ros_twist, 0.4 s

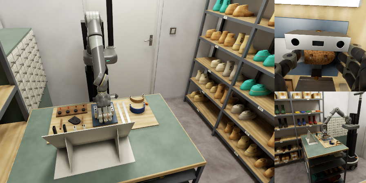R 645 -8 50, 2 1 -100, 100 0 2, 91, tips 0 -59 176, 30 52 178, 0 55 178, -30 53 179. Base. Camera 1594 -71 858, -80 25 -55, 27 96 4

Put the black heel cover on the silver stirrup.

twist: {linear: {x: 0.000, y: 0.000, z: 0.009}, angular: {x: 0.00, y: 0.00, z: 0.00}}
gripper: {position: 0.086}
thumb: {thumb_x: 0.000, thumb_y: 0.003, thumb_z: 0.000}
index: {index_x: 0.000, index_y: 0.000, index_z: 0.000}
middle: {middle_x: 0.000, middle_y: 0.000, middle_z: 0.000}
ring: {ring_x: 0.000, ring_y: 0.000, ring_z: 0.000}
cmd_vel: {linear: {x: 0.000, y: 0.000}, angular: {z: 0.000}}
